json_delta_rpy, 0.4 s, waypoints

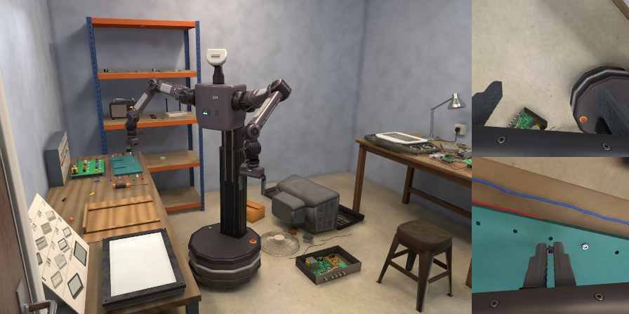R 146 -709 823, 0 0 -100, 29 96 0, 7. L 439 455 897, 0 0 -100, 0 -100 0, 110. Base. Camera 1763 1190 1525, -81 -51 -29, -53 85 0

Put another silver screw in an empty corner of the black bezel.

{"right": {"position": {"x": 1.0, "y": 0.8, "z": 21.6}, "rotation": {"roll": 0.1, "pitch": -0.1, "yaw": 0.0}, "grip": 0.00}, "left": {"position": {"x": 0.0, "y": 0.4, "z": -0.2}}, "base": {"forward": 0.0, "left": 0.1, "turn_left": 0.0}}
